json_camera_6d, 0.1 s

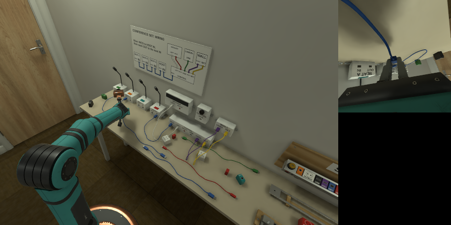R -352 5 1216, -23 7 97, -96 13 -24, 15. Base. Camera 880, 5 -76 -65
{"arm": {"position": [-0.352, 0.005, 1.216], "rotation": [0.144, 0.989, -0.034, -0.963, 0.132, -0.236], "gripper": 0.015}, "base": [0.000, 0.000, 0.000]}

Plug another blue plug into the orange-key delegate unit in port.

{"arm": {"position": [-0.370, -0.020, 1.245], "rotation": [0.022, 0.999, -0.037, -0.995, 0.018, -0.097], "gripper": 0.000}, "base": [0.000, 0.000, 0.000]}
